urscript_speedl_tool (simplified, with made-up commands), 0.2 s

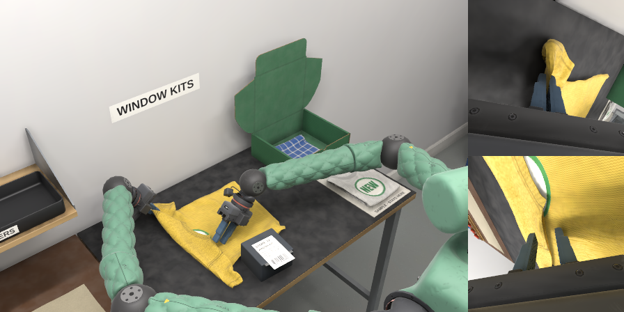R -62 1191 1174, -51 74 -43, 57 67 47, 29. L -287 1191 1310, 41 80 43, 65 -59 48, 3. Base. Camera 1223, -1 59 81, 100 2 0

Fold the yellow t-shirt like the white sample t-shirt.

right: speedl(in_tool([0.001, 0.008, 0.009, 0.00, 0.00, 0.00]), a=5)
right: rq_move(187)
left: speedl(in_tool([0.000, 0.000, 0.000, 0.00, 0.00, 0.00]), a=5)
left: rq_move(255)
set_base([0.000, 0.000, 0.00])
